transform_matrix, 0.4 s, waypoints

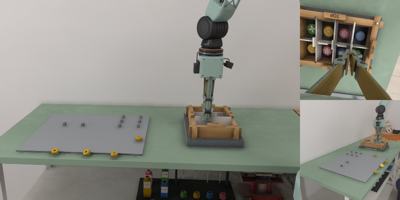R 540 -133 95, 1 1 -100, -61 79 0, 3. Base. Camera -93 950 530, 62 -73 -29, -76 -65 0
matrix: -0.793 -0.609 0.008 0.540 -0.609 0.793 0.006 -0.133 -0.010 0.000 -1.000 0.095; gripper: 0.003
base: 0.000 0.000 0.000

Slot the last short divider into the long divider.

matrix: -0.793 -0.609 0.009 0.540 -0.609 0.793 0.006 -0.133 -0.010 -0.001 -1.000 0.085; gripper: 0.000
